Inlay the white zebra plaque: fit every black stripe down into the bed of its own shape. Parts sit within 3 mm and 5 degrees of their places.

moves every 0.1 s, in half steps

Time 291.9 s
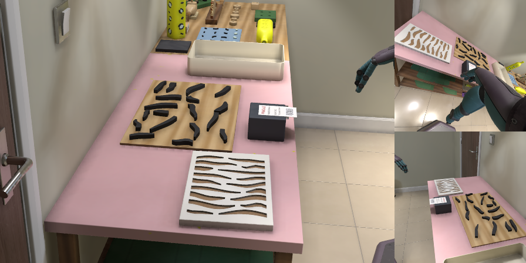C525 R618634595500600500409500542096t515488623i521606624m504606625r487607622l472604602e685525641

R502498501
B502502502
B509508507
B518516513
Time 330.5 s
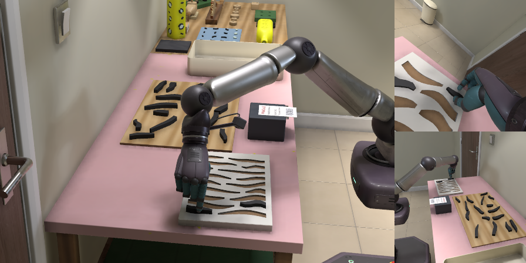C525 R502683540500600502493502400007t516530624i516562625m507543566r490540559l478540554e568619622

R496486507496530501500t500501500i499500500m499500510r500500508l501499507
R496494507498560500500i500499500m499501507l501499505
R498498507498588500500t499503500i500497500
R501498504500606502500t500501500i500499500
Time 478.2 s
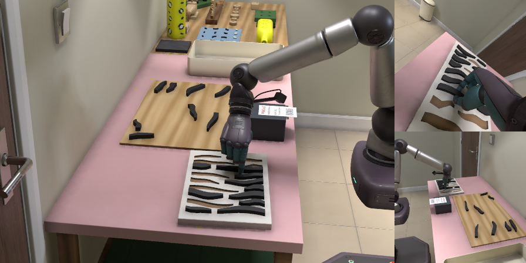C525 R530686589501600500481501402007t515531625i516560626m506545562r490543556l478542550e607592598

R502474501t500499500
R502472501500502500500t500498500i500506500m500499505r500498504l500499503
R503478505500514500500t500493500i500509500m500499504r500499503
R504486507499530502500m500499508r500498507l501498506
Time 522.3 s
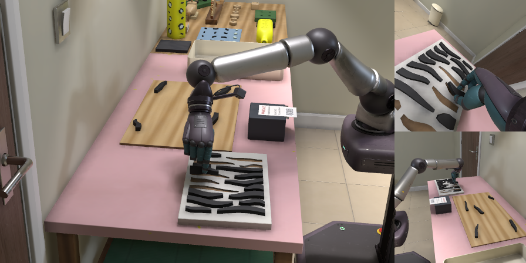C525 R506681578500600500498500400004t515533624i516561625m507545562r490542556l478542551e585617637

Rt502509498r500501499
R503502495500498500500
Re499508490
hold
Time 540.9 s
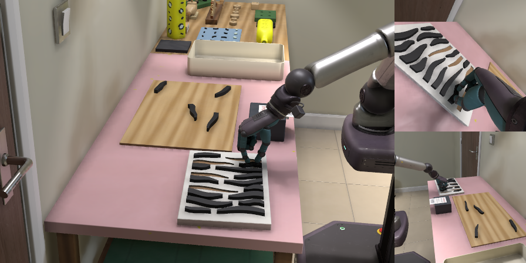C525 R538684597499600499400499490004t515532624i516559625m506544574r490541566l478539559e645598623

R504530501t501501501
Ri500502501
Rt501502501i500503501
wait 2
Ri499502500
R502524501t501497500i499506500
R502508501t501496500
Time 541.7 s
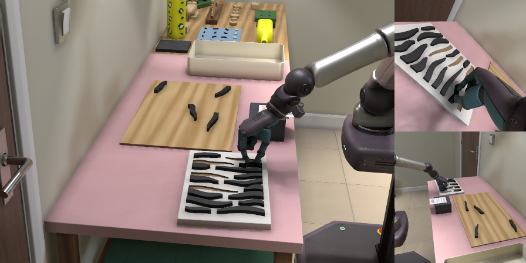C525 R539684597500600499400500490003t515534624i516561625m506544574r490541566l478539559e645598623

R499488511502500500500t501494500i499507500
R491462529502502500500t501494501i498507501
R479444557500506502500t501492501i499508501e500480525
R467440591500510502500t500497500i500502500e490474533
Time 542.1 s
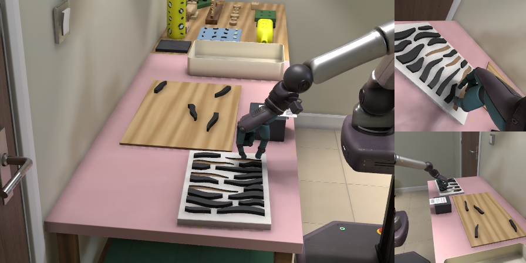C525 R537680600500600500400500491012t516528625i515567626m506544574r490541566l478539559e645597626

R459452616500512500500i500499500e479474538
R455466633500514500500t499501500i500498500e468474543
R457476641500514500500e464474544
R461482646500516500500e464476544
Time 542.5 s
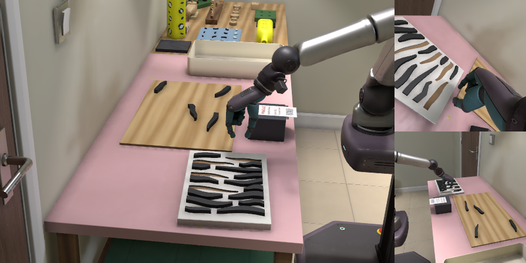C525 R530674619500600500400500498013t515527625i515567626m506544574r490541566l478539559e641593632

R465486645500516500500e462478545
R467490647500516500500e462482545
R471492648500516500500e462484545
R476494649500516500500e463486542
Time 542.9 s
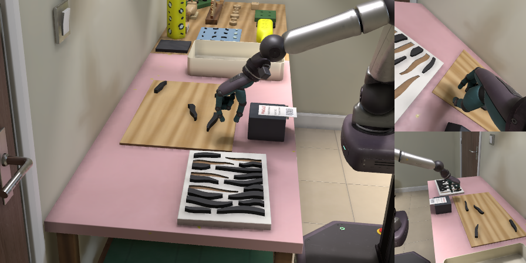C525 R524672641500600500400500507013t515527625i515567626m506544574r490541566l478539559e635589639

R478494650500516502500e463488542
R482496651500516502500
R489498651500516500500
R493500650500516500500
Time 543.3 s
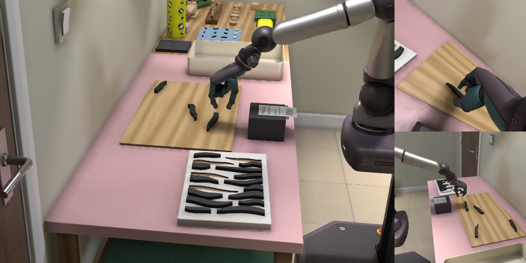C525 R521671664500600500401500515013t515527625i515567626m506544574r490541566l478539559e629587646

R497502651500516500500
R501504650500516500500
R505504651500518502500e460500537
R509506650502518501500
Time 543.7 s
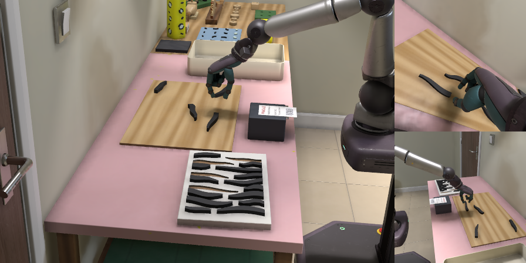C525 R520672687500600499403500524013t515527625i515567626m506544574r490541566l478539559e623587653

R514508651502516501500
R519512650500516500500
R524516651500516500500
R529520647500516500500
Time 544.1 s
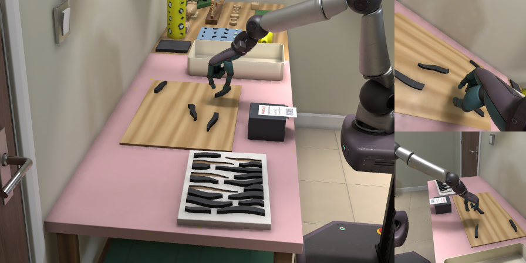C525 R522674710500600500405500532013t515527625i515567626m506544574r490541566l478539559e616587660

R531524641500516500500e452510547
R530528628500514500500e454512545
R527532607500512502500e458514539
R522534577500510502500e467512533
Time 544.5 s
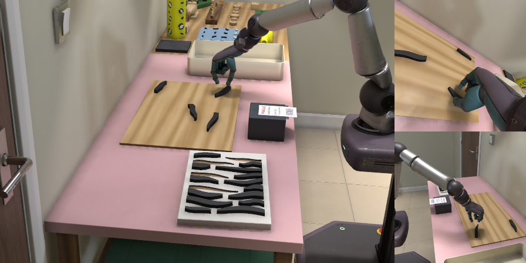C525 R525678730500600499408500539013t515527625i515567626m506544574r490541566l478539559e609589667

R517532549
hold
hold
hold
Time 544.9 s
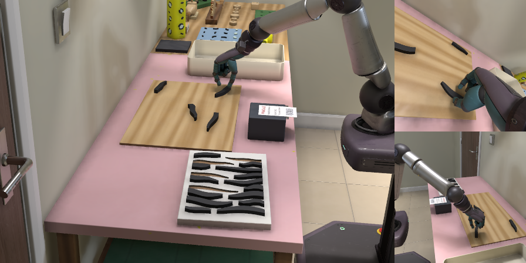C525 R527682736500600499409500542013t515527625i515567626m506544574r490541566l478539559e606590670

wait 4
R502500500
hold
hold
R502500500
hold
hold
R502508500
